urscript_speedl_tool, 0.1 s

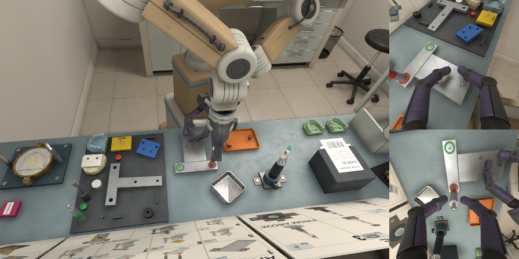R 77 539 363, 0 100 1, 1 -1 100, 24, tips 0 -21 146, 0 20 147. L 3 590 454, -59 67 -45, -61 0 80, 12, tips 0 15 146, 0 -14 147. Base. Camera 630, 3 78 63, 100 -4 0

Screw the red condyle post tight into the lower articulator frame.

speedl(in_tool([0.000, 0.000, 0.000, 0.00, 0.00, 0.00]), a=5) # right
rq_move(207) # right
set_thumb([0.000, 0.000, 0.000]) # right
set_index([0.000, 0.000, 0.000]) # right
speedl(in_tool([0.000, 0.000, 0.000, 0.00, 0.00, 0.00]), a=5) # left
rq_move(231) # left
set_thumb([0.000, 0.000, 0.000]) # left
set_index([0.000, 0.000, 0.000]) # left
set_base([0.000, 0.000, 0.00])
